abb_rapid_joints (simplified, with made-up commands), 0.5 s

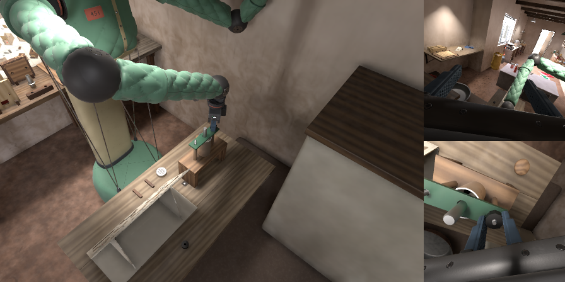R joints 98 15 -122 105 -91 59 -125, 660 75 251, 0 0 -100, -55 84 0, 28. L joints 47 44 9 109 -70 78 -20, 703 409 856, 41 -91 -7, -91 -42 0, 110. Torso joints 882. Camera 1096 -593 1084, -35 54 -76, 79 60 6
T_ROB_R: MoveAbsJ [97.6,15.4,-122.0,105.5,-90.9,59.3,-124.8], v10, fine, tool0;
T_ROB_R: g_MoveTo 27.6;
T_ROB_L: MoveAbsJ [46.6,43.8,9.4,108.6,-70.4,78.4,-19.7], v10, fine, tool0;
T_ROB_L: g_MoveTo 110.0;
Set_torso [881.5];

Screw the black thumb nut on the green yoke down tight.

T_ROB_R: MoveAbsJ [97.4,15.5,-121.7,105.5,-91.1,59.8,-61.5], v10, fine, tool0;
T_ROB_R: g_MoveTo 0.2;
T_ROB_L: MoveAbsJ [46.5,43.8,9.4,108.7,-70.4,78.4,-19.7], v10, fine, tool0;
